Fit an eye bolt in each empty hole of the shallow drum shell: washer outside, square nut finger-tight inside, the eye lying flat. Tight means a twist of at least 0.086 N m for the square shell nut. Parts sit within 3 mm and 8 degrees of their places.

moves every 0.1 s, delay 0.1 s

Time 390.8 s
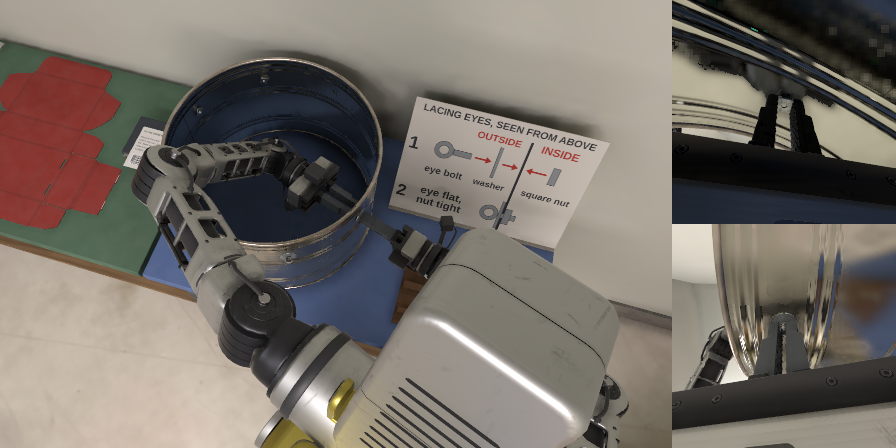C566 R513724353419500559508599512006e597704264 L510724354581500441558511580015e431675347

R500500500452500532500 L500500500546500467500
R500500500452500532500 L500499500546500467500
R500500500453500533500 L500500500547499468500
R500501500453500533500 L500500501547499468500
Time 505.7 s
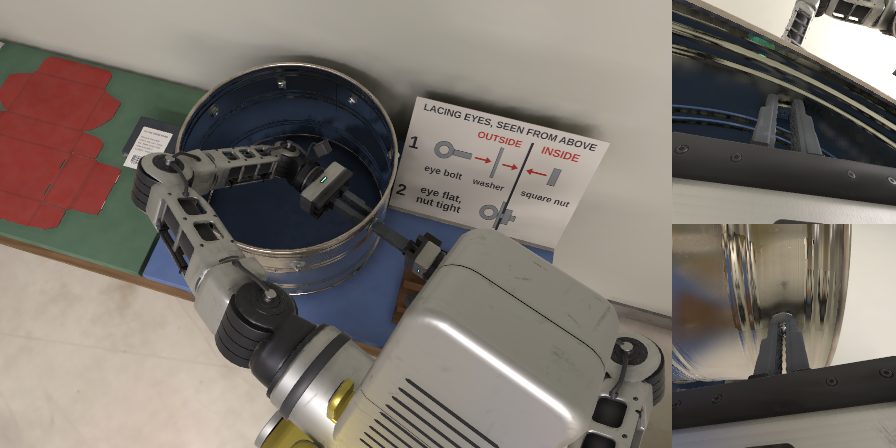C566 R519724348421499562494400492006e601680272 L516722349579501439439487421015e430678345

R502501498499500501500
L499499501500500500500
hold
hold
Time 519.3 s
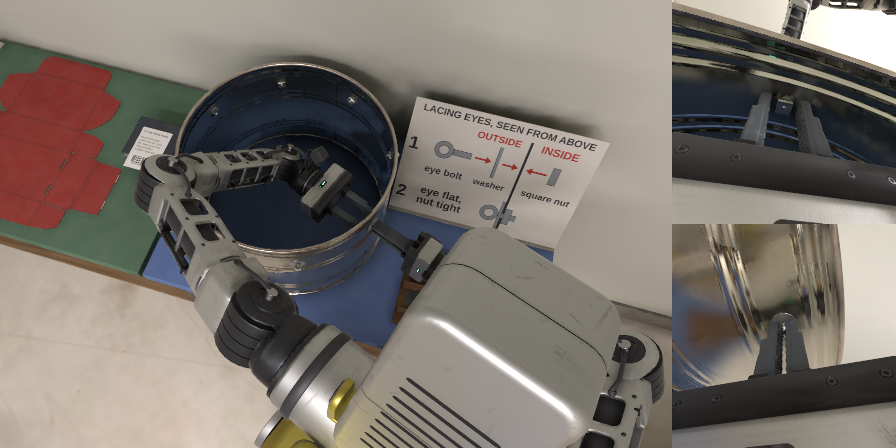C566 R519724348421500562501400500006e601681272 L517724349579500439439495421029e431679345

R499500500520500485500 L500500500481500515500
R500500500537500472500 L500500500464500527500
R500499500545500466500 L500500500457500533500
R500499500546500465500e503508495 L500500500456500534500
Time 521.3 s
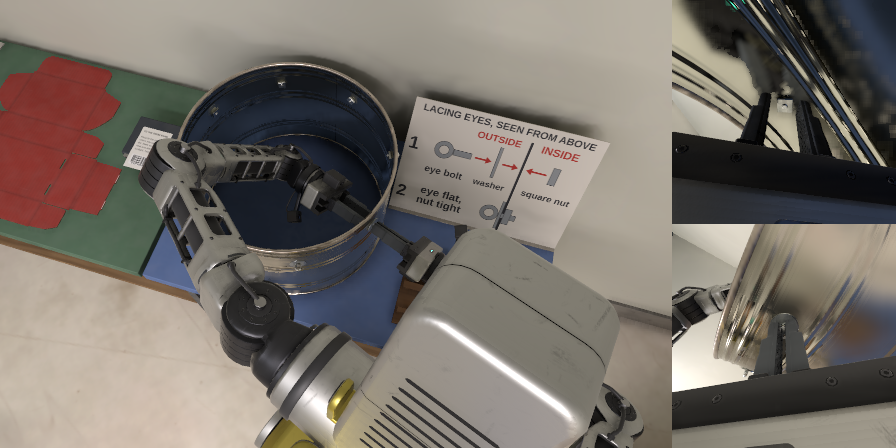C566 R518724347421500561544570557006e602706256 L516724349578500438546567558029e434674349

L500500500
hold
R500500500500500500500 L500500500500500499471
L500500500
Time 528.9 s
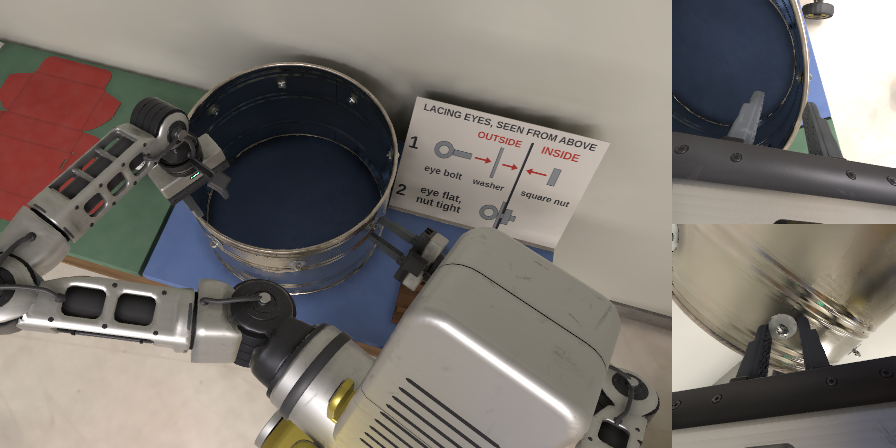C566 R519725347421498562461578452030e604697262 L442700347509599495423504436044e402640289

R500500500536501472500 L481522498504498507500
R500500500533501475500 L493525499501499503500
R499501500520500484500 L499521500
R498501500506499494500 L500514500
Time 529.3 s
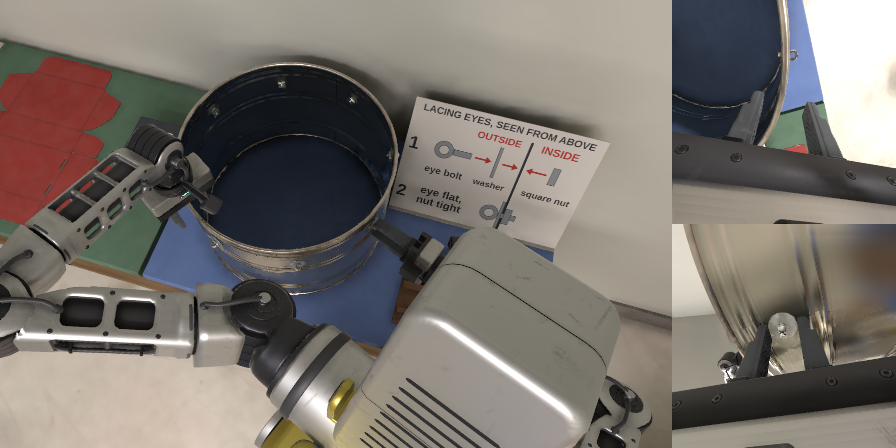C566 R519725347422499562497600498030e603702259 L435709346500600500425500434044e402638283

L500507499
hold
hold
hold
Re502493504
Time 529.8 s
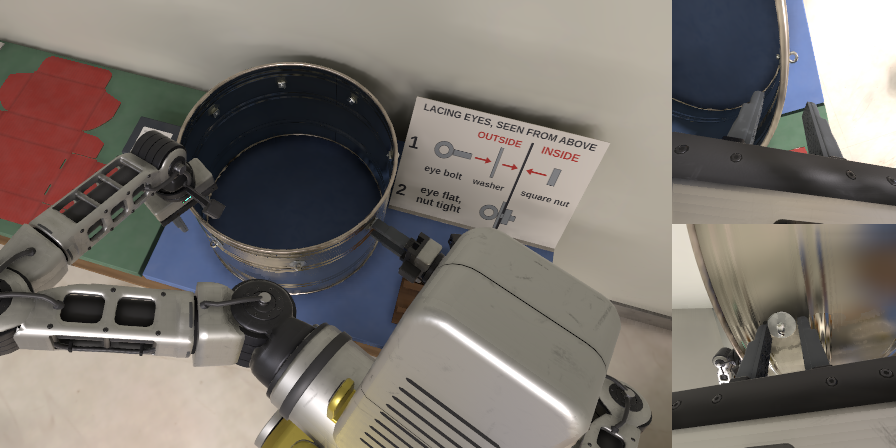C566 R518725347421500561500600500030e603702259 L435712346500600500425500434044e402639284

Re503487508
R500499500e503484509
Re502484509
Re500483511
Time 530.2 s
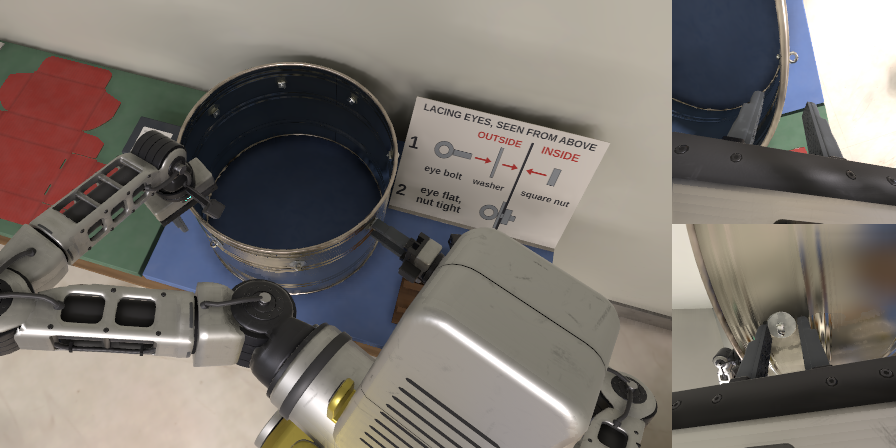C566 R518725347421500561500600500030e604697262 L435712346500600500425500434044e402639284

Re499481512
R500500500e498479513
Re496478514
Re494478514
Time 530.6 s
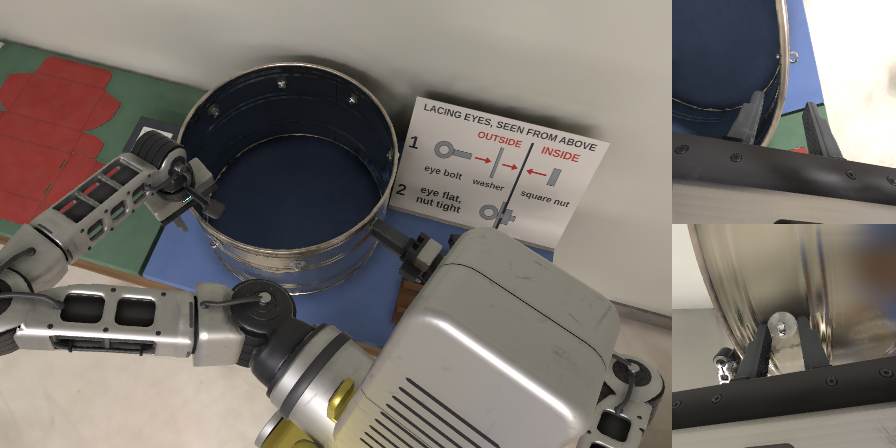C566 R518725347421500561500600500030e604689267 L435712346500600500425500434044e402639284

Re492476515
hold
hold
hold
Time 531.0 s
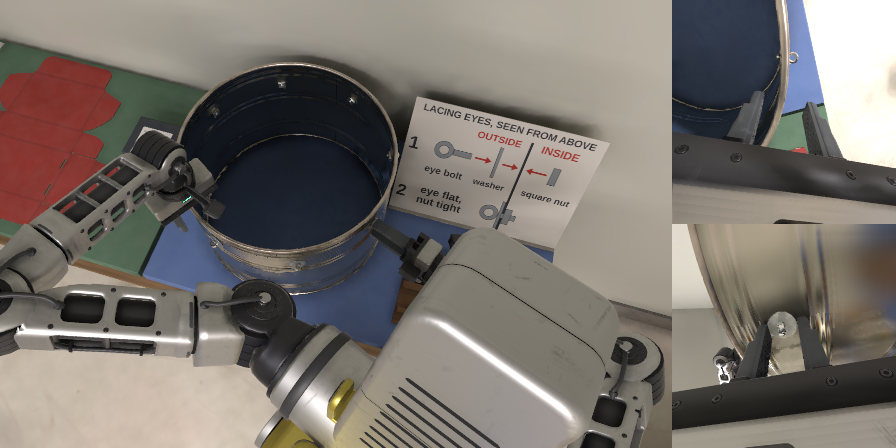C566 R518725347421500561500600500030e601681272 L435712346500600500425500434044e402639284

R500500500500500500470 L500500500500500500460
L500500501500500500460
L500500500500500500474
hold
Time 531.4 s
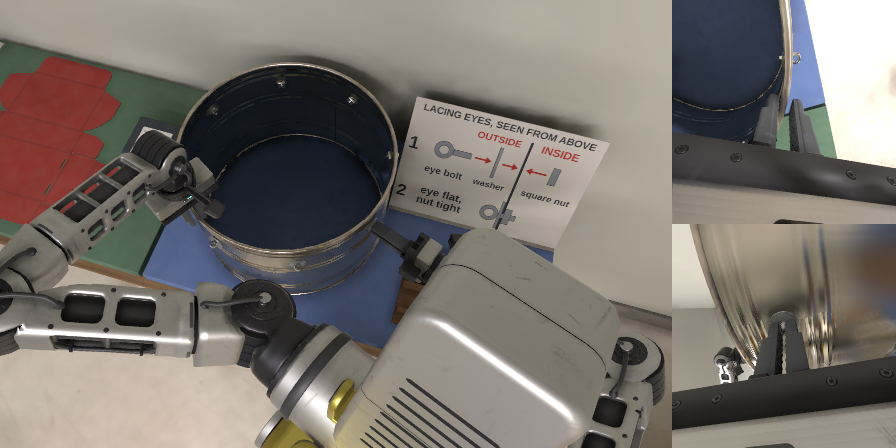C566 R518724347421499561499600500006e601681272 L436712346501600501425501434007e402639284

R500502499 L496500500500502501500
R495502495 L491500505499506501500
R487502489 L484500513499510501500
R478502482500501499500e501512495 L478500524500515500500
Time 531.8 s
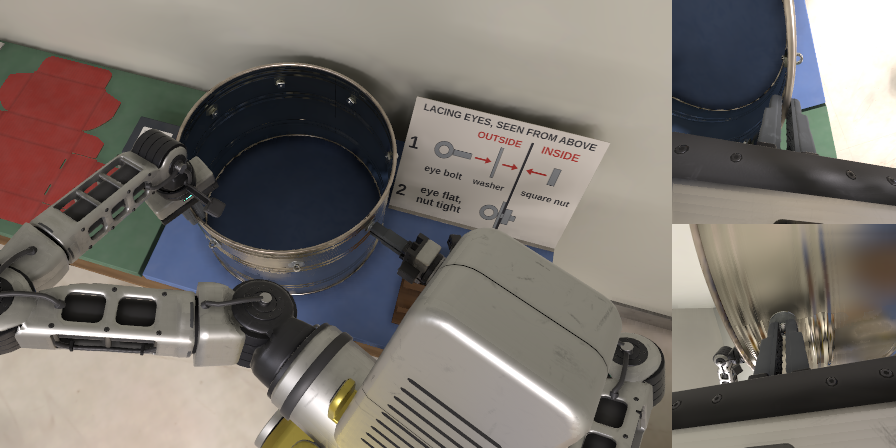C566 R517724346421500562499600500006e601681272 L435712347501600500424500435007e402639285

R472502477e499517494 L475500532501519500500
R468502476499500500500e496521494 L477499535502521501500
R466502477e491523496 L479498536502521501500
R463502478500500499500e486520500 L481498537501521501500
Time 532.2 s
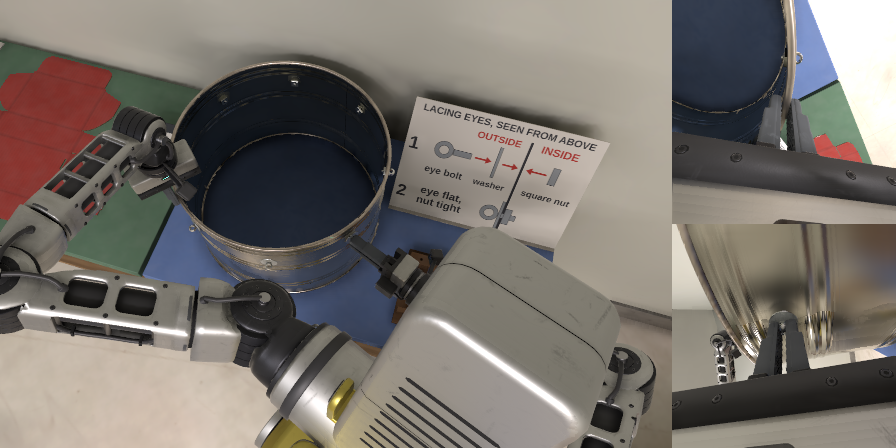C566 R506724339423500564500600500006e601689269 L426712358501600499411500454008e401642292

R461502480 L483498537501521500500
R459502483499499500500 L486498537501521500500
R461502485499499500500 L489497535501520501500
R467502488499499499500 L494497529502516500500
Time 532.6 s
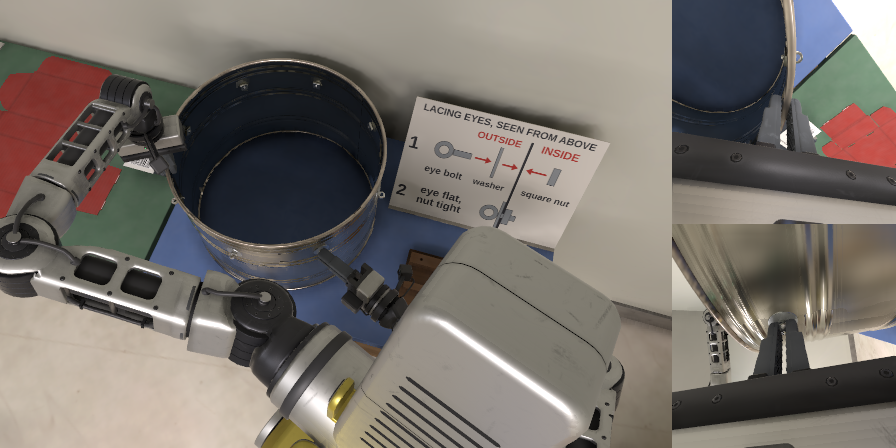C566 R490724333425499566499600500006e593697271 L418712374501600499402500481008e402647305

R475502491499498499500 L497497520502512500500
R485502493 L499497510501507500500
R493502495 L500497503
hold
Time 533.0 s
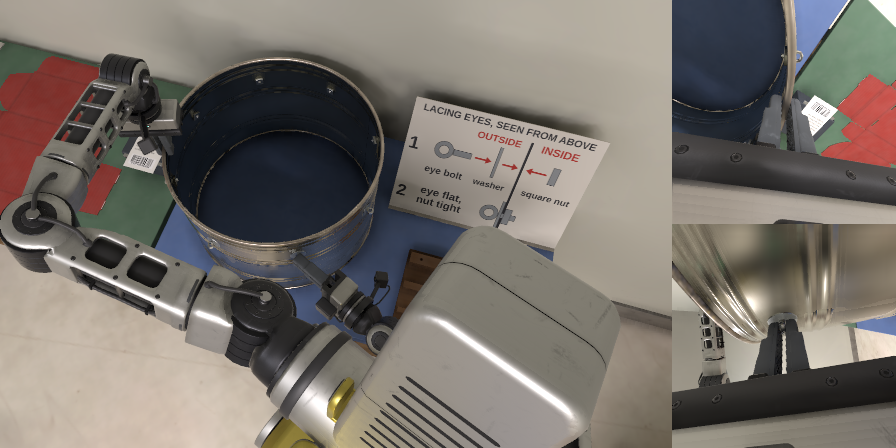C566 R480724331426499567499600500006e586699273 L416713383500600500400500496008e404649313

hold
R500500499500500500500
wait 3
R500500499500500500540 L500497499500502500540
R500500499500500500540 L500497499500502500540
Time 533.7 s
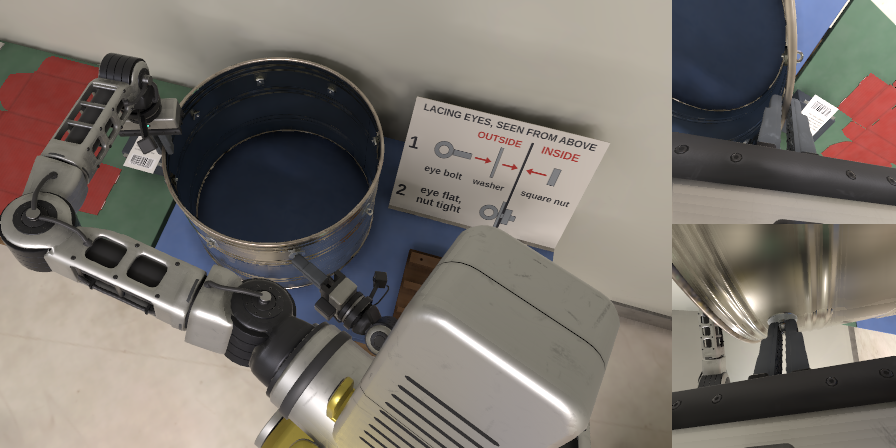C566 R480724331426499567499600500020e586699273 L416712383501600500400501496009e404649313

R500499500500500500540 L500497499500502500540
L500501499500501500520
R500500501
hold
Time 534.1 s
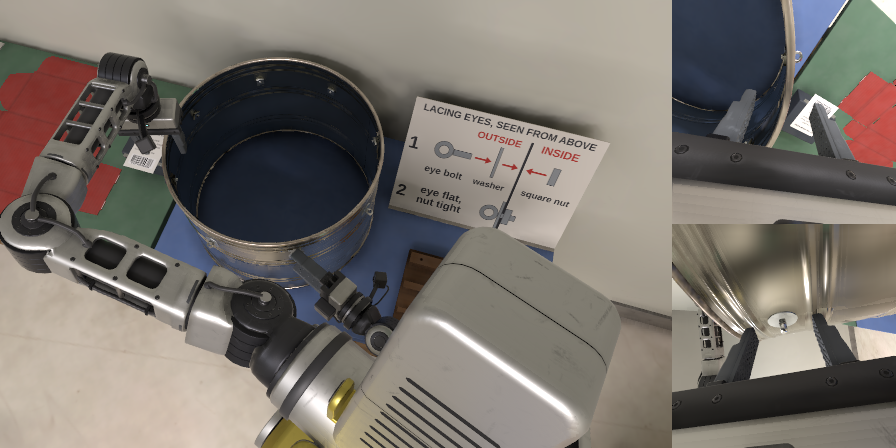C566 R480724331426499567499600500060e586699273 L416712383501600501400501498060e404649312

L500499500
R501501496500499500500 L500495500
R502502491 L500490500
R507502487500499499500 L500480500
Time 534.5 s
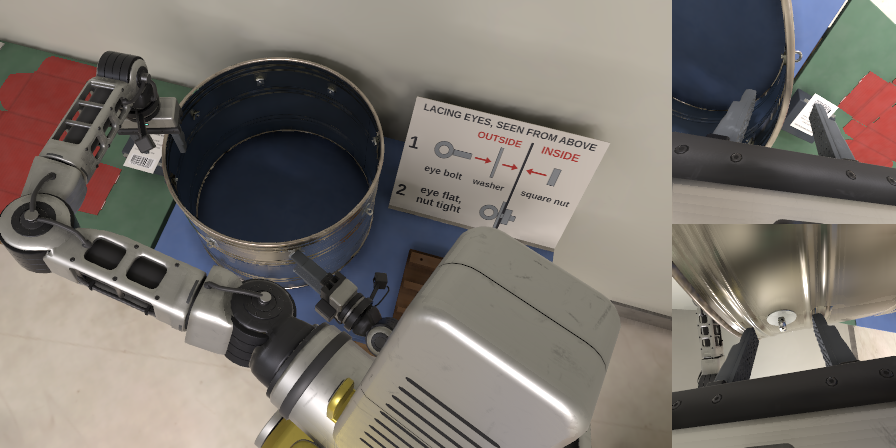C566 R480724329425499566500600500060e586699273 L416710383501600500400501498060e404649312

R514501484 L500472500
R524500483 L500468500
R532499483 L500469500
R538500484 L500475500
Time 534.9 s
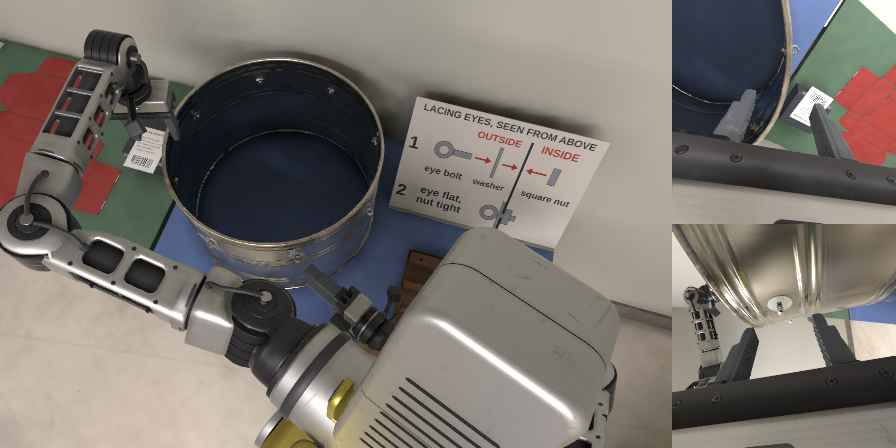C566 R488725322425500566500600500060e593699270 L416698383501600501400501498060e404648312

R541500485 L500483500
R540500487 L500492500
R536500489 L500498500
R527500491
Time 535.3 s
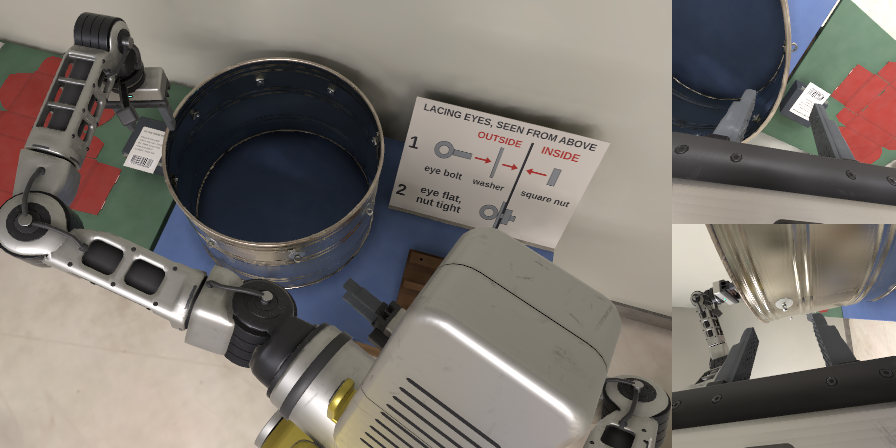C566 R506725316425500566501600500060e608695259 L416692383501600501400501498060e405647312

R517500494e512491491
R508500498
R502500500
hold
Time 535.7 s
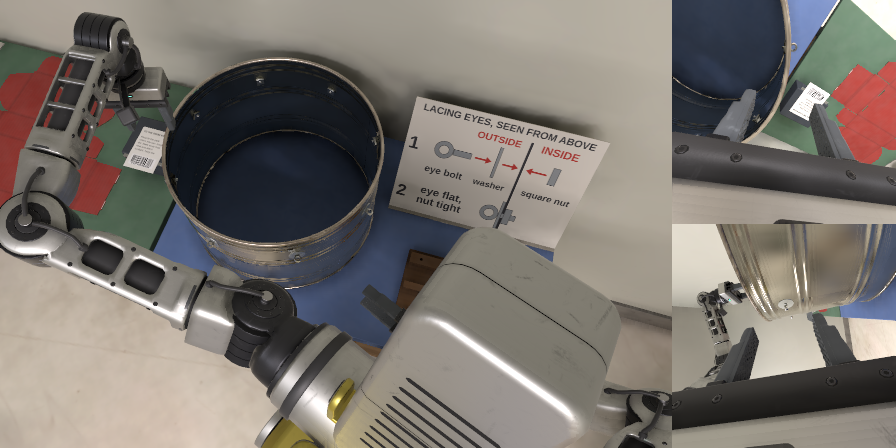C566 R512725313425500566500600500060e614692254 L416692383501600500400501498060e405647312

hold
hold
hold
hold
